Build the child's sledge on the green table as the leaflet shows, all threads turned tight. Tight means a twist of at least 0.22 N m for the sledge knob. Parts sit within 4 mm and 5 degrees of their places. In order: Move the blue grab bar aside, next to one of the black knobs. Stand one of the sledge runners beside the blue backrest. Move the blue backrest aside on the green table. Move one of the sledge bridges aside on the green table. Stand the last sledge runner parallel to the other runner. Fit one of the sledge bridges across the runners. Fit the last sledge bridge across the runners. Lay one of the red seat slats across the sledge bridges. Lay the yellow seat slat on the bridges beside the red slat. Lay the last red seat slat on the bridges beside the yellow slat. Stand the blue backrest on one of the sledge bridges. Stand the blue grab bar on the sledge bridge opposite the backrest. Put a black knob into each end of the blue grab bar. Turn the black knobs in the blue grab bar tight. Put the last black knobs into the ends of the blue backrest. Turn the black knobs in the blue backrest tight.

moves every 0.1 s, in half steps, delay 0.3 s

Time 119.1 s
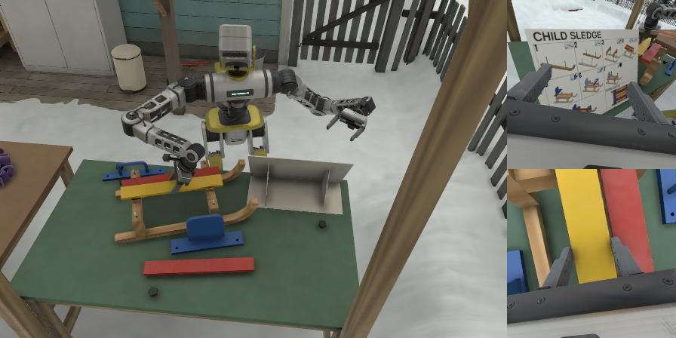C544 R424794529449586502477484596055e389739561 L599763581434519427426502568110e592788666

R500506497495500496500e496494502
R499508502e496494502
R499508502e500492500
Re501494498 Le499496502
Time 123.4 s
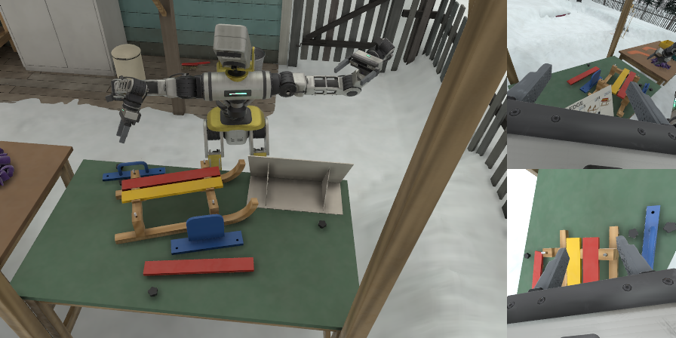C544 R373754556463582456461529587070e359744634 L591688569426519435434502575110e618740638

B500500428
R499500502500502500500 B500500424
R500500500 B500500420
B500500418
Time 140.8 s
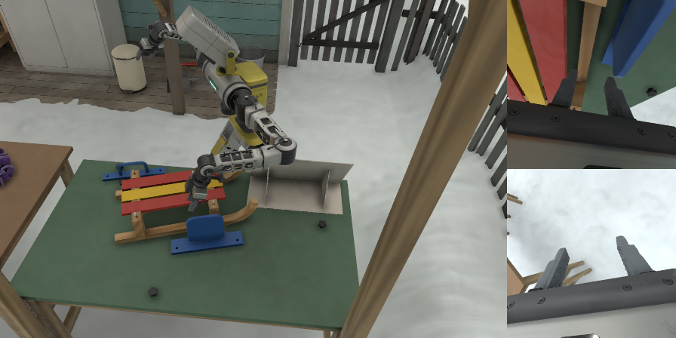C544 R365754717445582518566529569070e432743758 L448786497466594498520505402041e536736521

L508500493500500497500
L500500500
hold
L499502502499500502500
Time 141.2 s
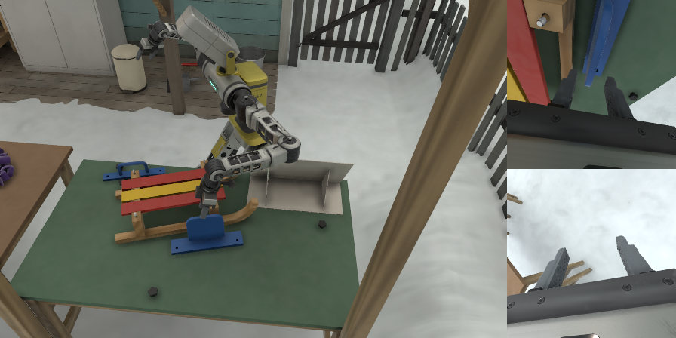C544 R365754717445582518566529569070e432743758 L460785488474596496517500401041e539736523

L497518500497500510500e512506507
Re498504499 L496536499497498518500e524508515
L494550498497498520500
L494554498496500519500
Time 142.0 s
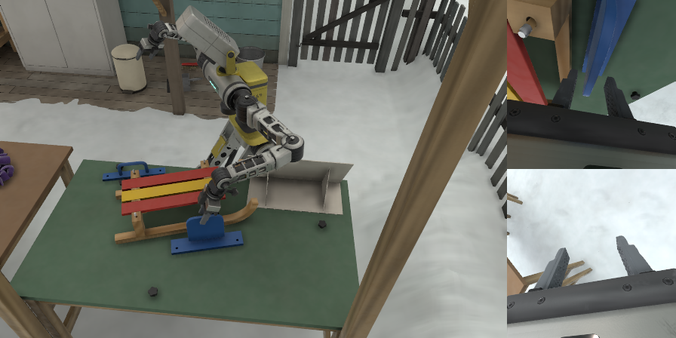C544 R365754717445582518566529569070e432744758 L459795487462592493518500402041e543737526

L500510500
hold
hold
L500500500500500500460
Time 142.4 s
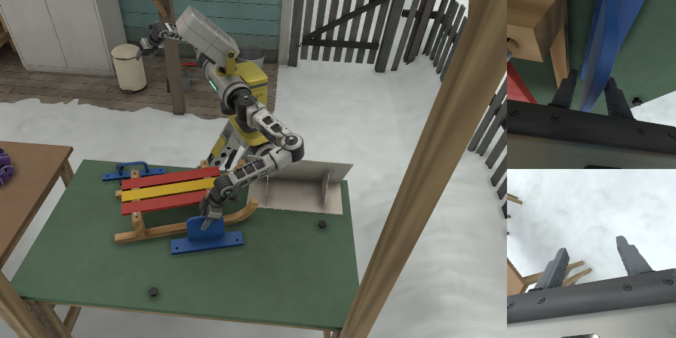C544 R365754717445582518566529569070e432744758 L459803487460591493518500402041e543736525

hold
hold
hold
hold
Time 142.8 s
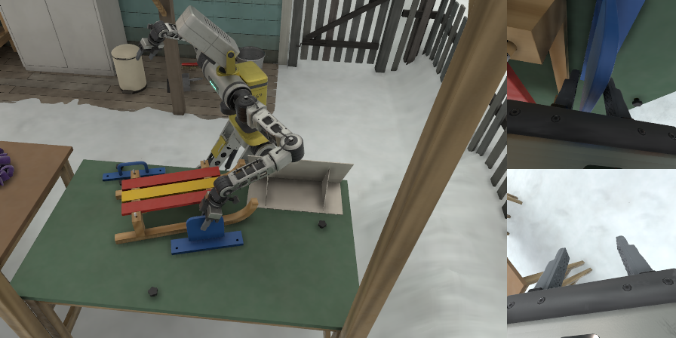C544 R365754717445582518566529569070e432744758 L459803487460591493518500402020e543736525

L500500500
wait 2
L498490499
L495476496500498500500
L478456486500490500500
L459442477500482500500
L438436466499474502500
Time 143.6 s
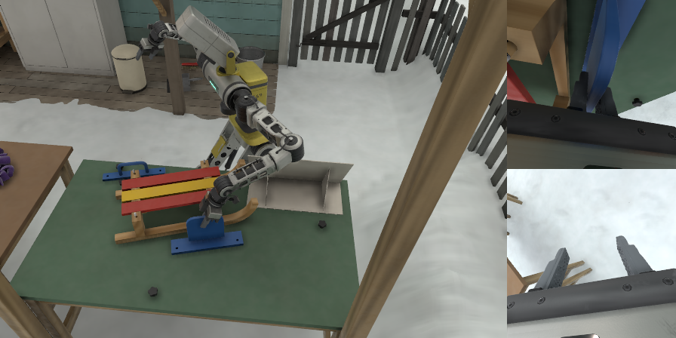C544 R365754717445582518566529569070e432744758 L459803487460591493518500402012e543736525

L427436461499470502500
L419436462499468502500
L415434467499468502500
L413434473499468502500
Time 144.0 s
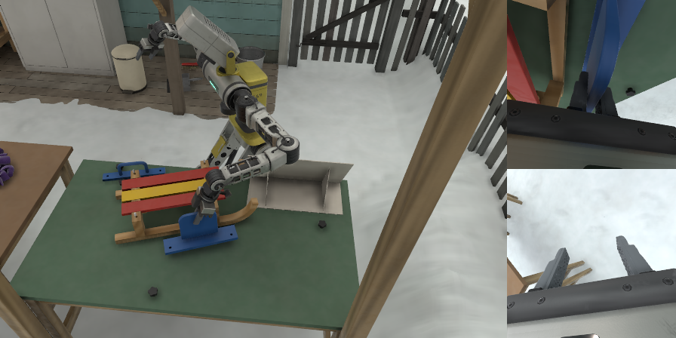C544 R365754717445582518566529569070e432744758 L451792483461592488530500404012e537736522

L414436479500468500500e407484478
L412438487500466500500e405478484
L410442493497466500500e400474491
L409454502497464500500
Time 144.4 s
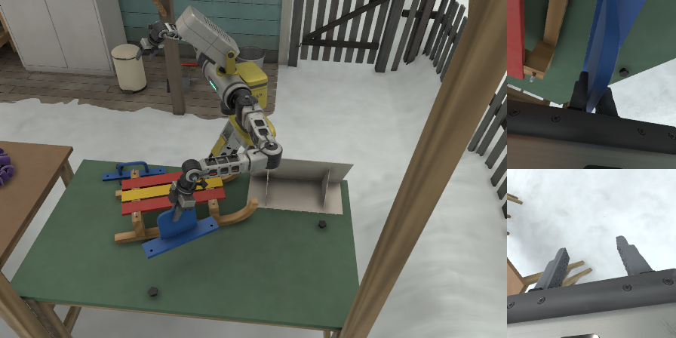C544 R365754717445582518566529569070e432744758 L434779476465591480551500414012e519736515

L407462511499464502500
L412470522500464500500
L415474531500462500500
L423482540499462502500
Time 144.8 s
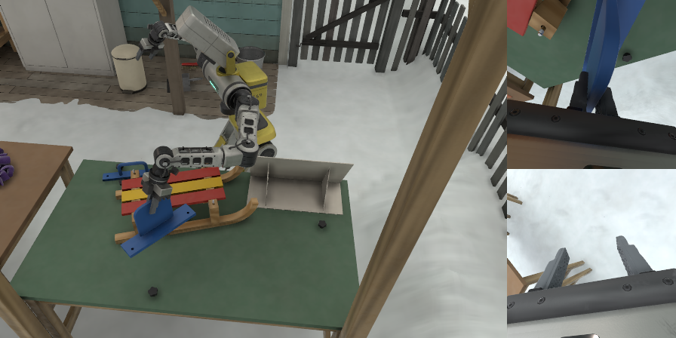C544 R365754717445582518566529569070e432744758 L414767474472591471571500430012e497731512

L430488548499462502500
L440492555500462500500
L446494562500464500500e431482539
L458494566499464502500
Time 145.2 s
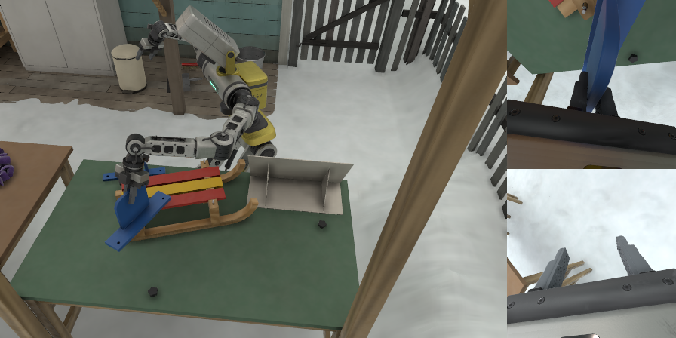C544 R365754717445582518566529569070e432744758 L396762480481591464588500452012e476727517

L468494566499462502500
L477496568500462500500
L483496570501462498500
L492496568500464500500
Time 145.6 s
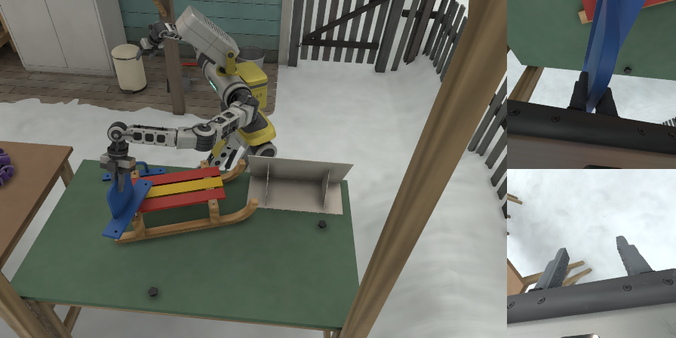C544 R365754717445582518566529569070e432744758 L385761493491591460598500478012e460724525

L498496563500464500500
L502496548500470500500
L501496536500478500500
L503496520500488500500
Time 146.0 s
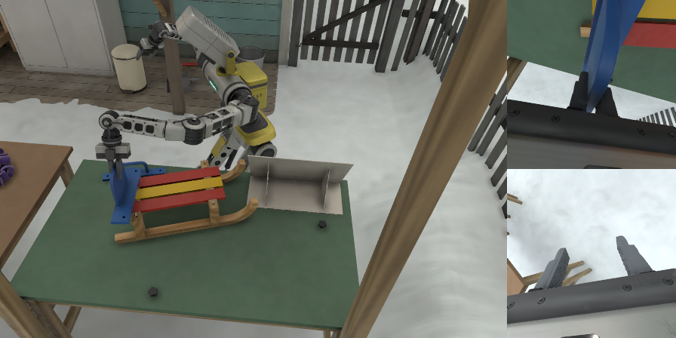C544 R365754717445582518566529569070e432744758 L381761508503591459600500506012e451723532

hold
hold
hold
L500510500
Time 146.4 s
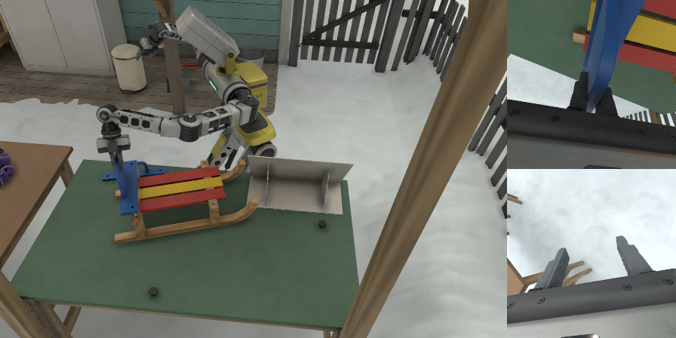C544 R365754717445582518566529569070e432744758 L382760515510591460597500523012e447723536

L502520501
L502524501
L500520503
L500516503e501500498
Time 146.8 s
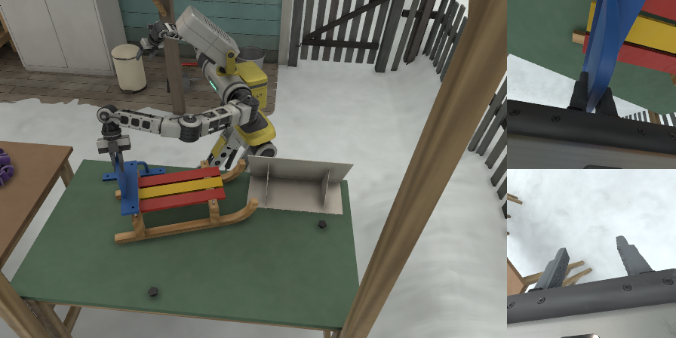C544 R365754717445582518566529569070e432744758 L382762516510591460597500523012e448724535

L500512500
L500508500
L500506500
L502502501
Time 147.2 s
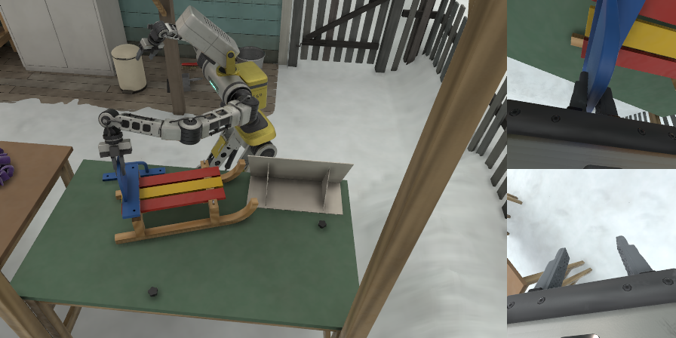C544 R365754717445582518566529569070e432744758 L382766516510591460597500523012e448726535

hold
hold
hold
L499504502
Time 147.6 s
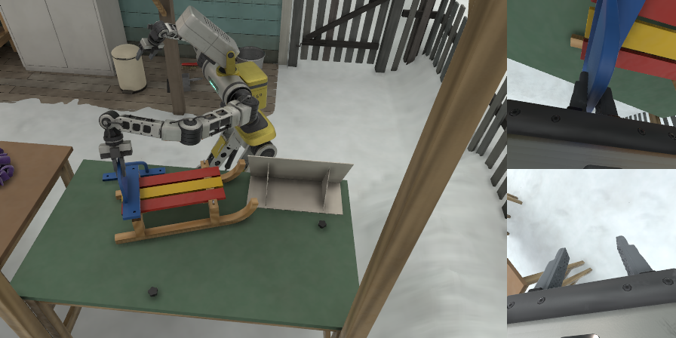C544 R365754717445582518566529569070e432744758 L382768516510591460597500523012e448726534

L499510502
L500516500
L500514500
L500510500
L500508500500500500514
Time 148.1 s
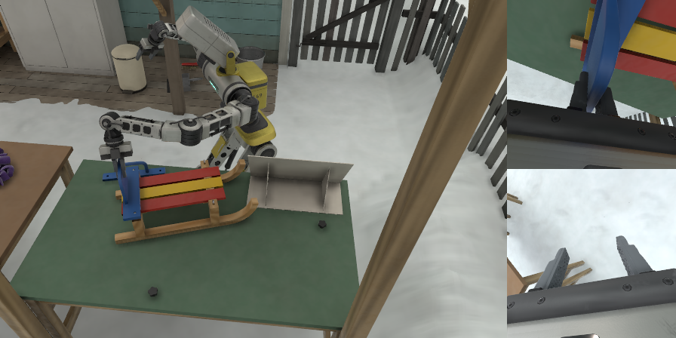C544 R365754717445582518566529569070e432744758 L382769516510591460597500523012e448727534

hold
hold
hold
hold
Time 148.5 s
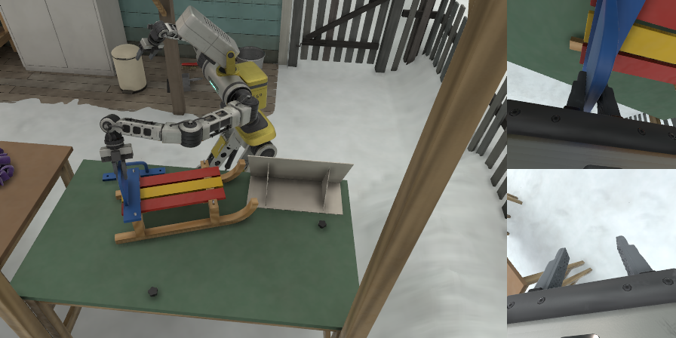C544 R365754717445582518566529569070e432744758 L382772516510591460597500523026e449728534

hold
R499508477501496498476 L502488501
R501516451502490497500 L500470500
R501526421505484496500 L500446500
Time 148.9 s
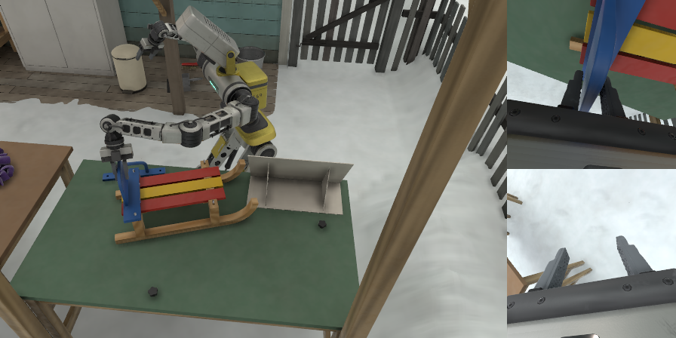C544 R365754717445582518566529569070e432744758 L382772516510591460597500523026e449728534

R502532402506482495500 L504432498
R502534392505480494500 L520432487502500501500
R502534390505480494500 L541446475504502505500
R502534390506478495500 L567468460505502506500
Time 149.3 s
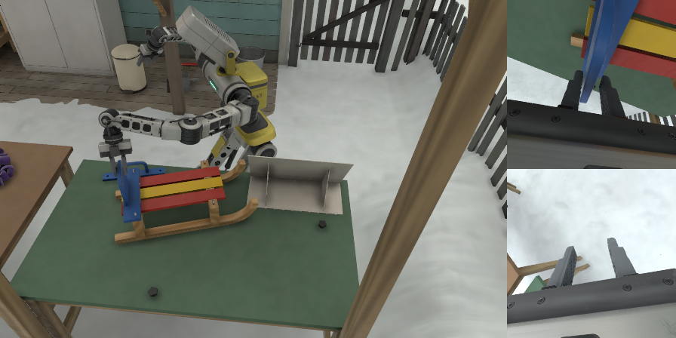C544 R365757708446582517562526574046e426740757 L382766516510591460597500523026e448726534

R504534391506478495500 L586488451504502508500e594500433
R502536392505478494500 L596500451504502508500e610508435
R502534392505478494500 L598502455503504510500e613512444
R502534392505478496500 L599502461502504511500
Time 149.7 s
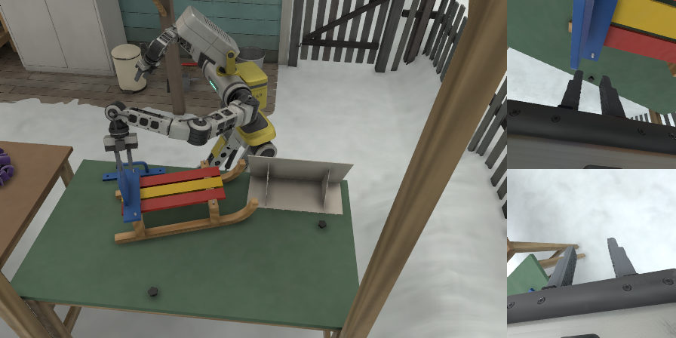C544 R365765682447584512550519584046e408732747 L392754509506592462597503522026e457721528

R502534390505480496500e436482401 L602500466500504510500
R504536391505478496500 L605500473498502509500
R501534391505478496500 L605500478497502510500
R502534392505478496500 L606500484494504511500
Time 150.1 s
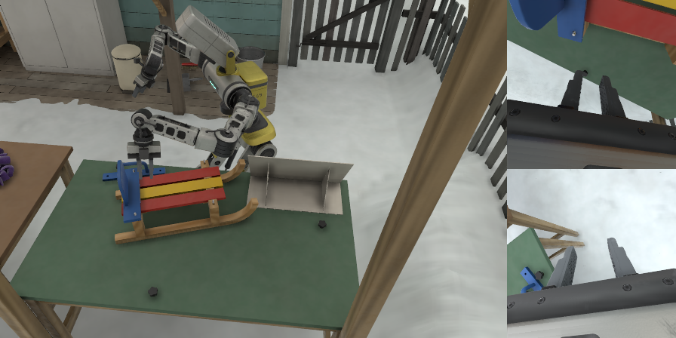C544 R366773659449586508537514592046e391727729 L413754500497593463598511519026e481724516

R502534392504478498500 L607500490491504508500
R502534392504478498500e480506399 L607500497490502507500
R502534392502478497500 L606498504488502509500
R501534391504478498500 L606498511487502508500
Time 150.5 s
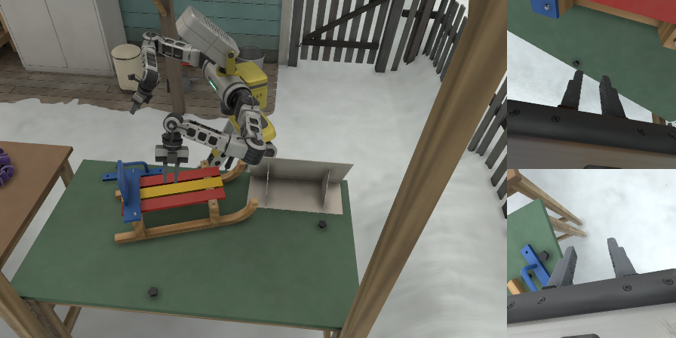C544 R366780636451587504523509597046e381726707 L436754496489591460597519516026e506729513

R502534392504478498500 L604498517484502505500
R501534391504476498500 L584498517485500504500e583534549
R501534391504476498500 L560500517489500502500
R501534391504478498500 L530502510
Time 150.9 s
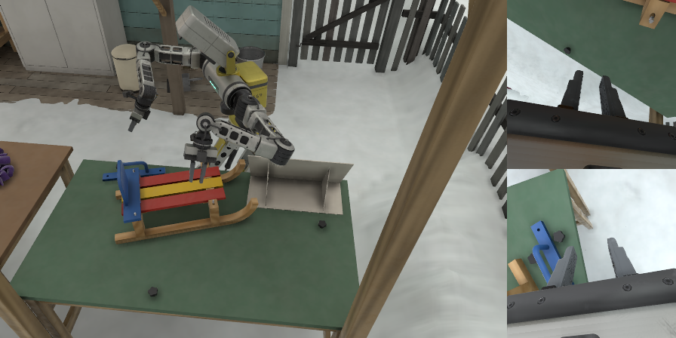C544 R366788612452588499507505600046e378728686 L458754497482586452596526512026e531735519

R502532397503478500500 L510500503498500499500
R501526414503482500500
R499518437502486501500 L500500500
R498510466
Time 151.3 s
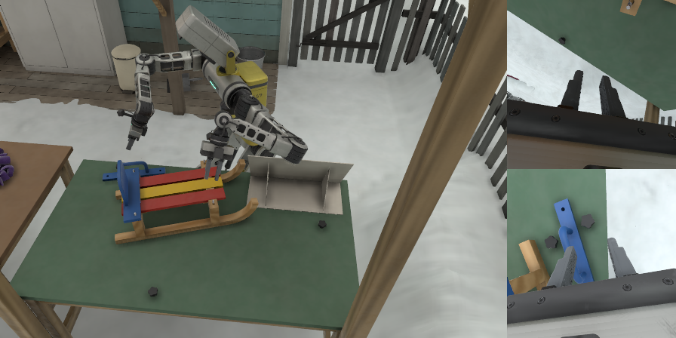C544 R367794592454589495493502600046e381733665 L469754500481582446595529510026e545740527

hold
hold
hold
hold
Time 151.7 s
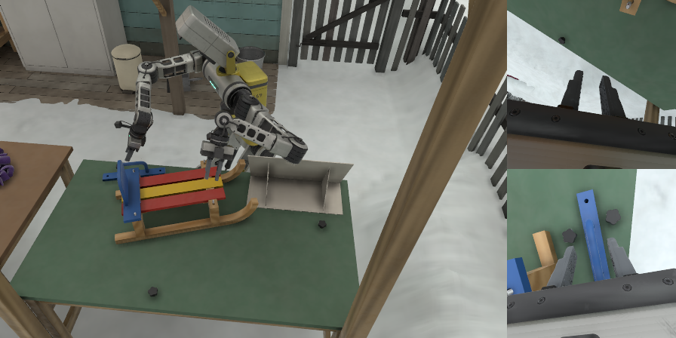C544 R367799578455589492483500599046e385737653 L469754500481582446595529510026e545740527

hold
R500522500
R500544500
R501560498
R500560497
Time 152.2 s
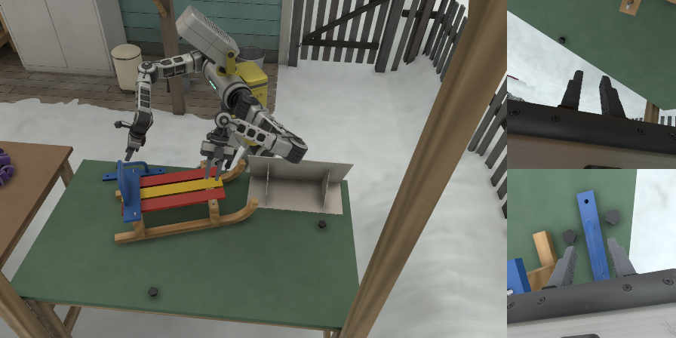C544 R367799578455589492483500599046e385737654 L469754500481582446595529510026e545740527

R501554498
R500542500
R500528500
R500520500
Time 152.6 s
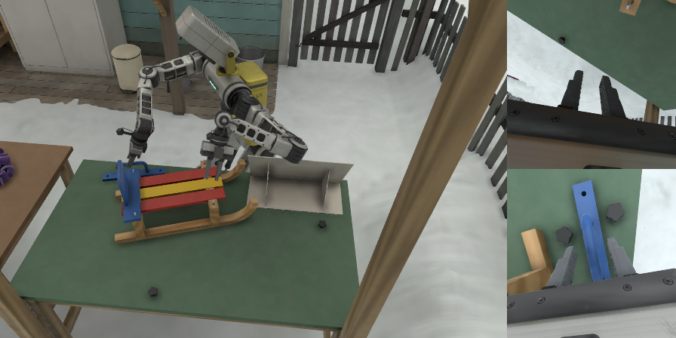C544 R367810578455589492483500599046e386743652 L469754500481582446595529510026e545740527

hold
hold
hold
R500500500501500498460
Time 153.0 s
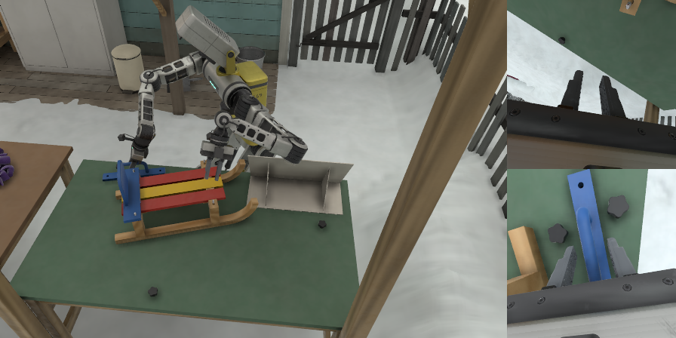C544 R367817578455589492483500599046e387747651 L469754500481582446595529510026e545740527

R499500502501500498460
R500500500500500500460
R500500500500500500483
hold
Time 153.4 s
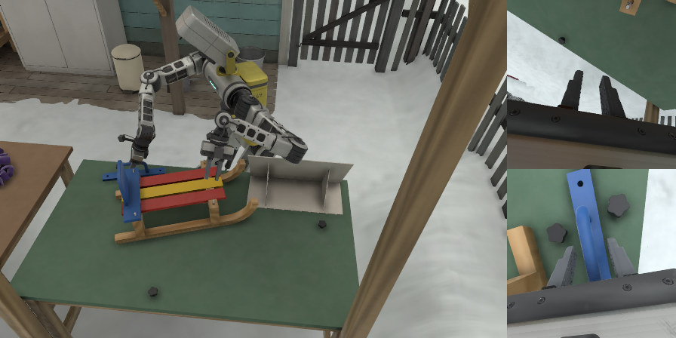C544 R367817578455589492483500599046e387747651 L469754500481582446595529510026e545740527

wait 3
R500490500
R500476500
R500452500e494466505
R500432500
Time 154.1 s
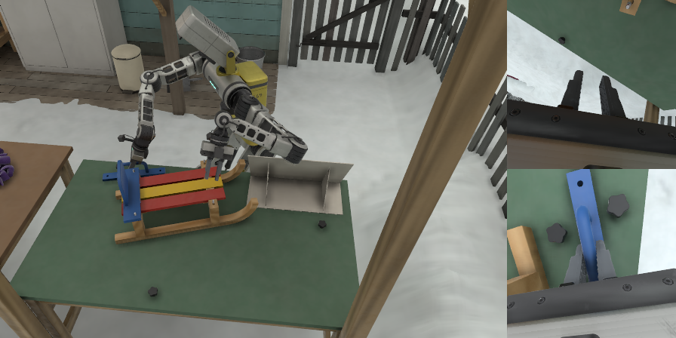C544 R367817578455589492483500599015e387747651 L469754500481582446595529510026e545740527

R500412500
R500402500
R500396500
R500398500
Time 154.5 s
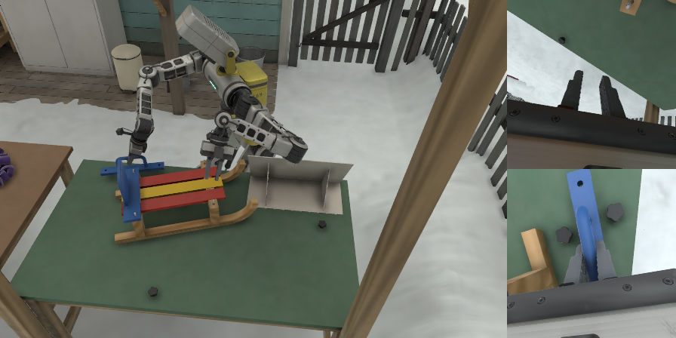C544 R367806578455589492483500599015e386741652 L469754500481582446595529510026e545740527

R500398500
R500396500
R500396500
R500398500
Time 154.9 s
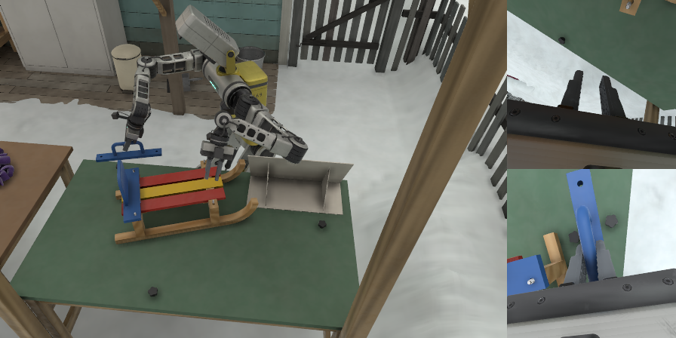C544 R367787578455589492483500599015e385730654 L469754500481582446595529510026e545740527

R501398498
R500396500
R500396500
R500402500
